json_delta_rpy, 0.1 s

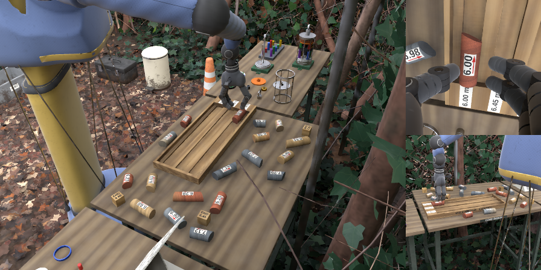R 719 -54 84, 11 -5 -99, -88 46 -12, 37, tips 0 -30 176, 15 30 178, -15 29 178. Base. Camera 605 -1410 953, -3 79 -61, 100 1 -4

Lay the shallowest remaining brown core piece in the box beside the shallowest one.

{"arm": {"position": {"x": -11.2, "y": -0.3, "z": 4.8}, "rotation": {"roll": 0.2, "pitch": 0.4, "yaw": 6.6}}}
